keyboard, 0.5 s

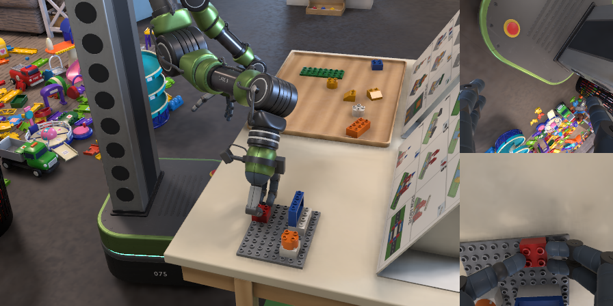R 21 705 840, -3 100 -2, 34 3 94, 22, tips 0 -21 128, 12 19 131, -12 19 130. L -129 990 1762, -50 86 -3, -80 -48 -37, 126, tips 0 75 145, 12 -74 147, -12 -74 147. Base. Camera 1478, -3 56 83, 100 6 0

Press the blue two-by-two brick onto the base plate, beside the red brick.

R> d21 r34 w36 q6 z16 thumb 0 -6 1 index 0 7 0 middle 0 7 0
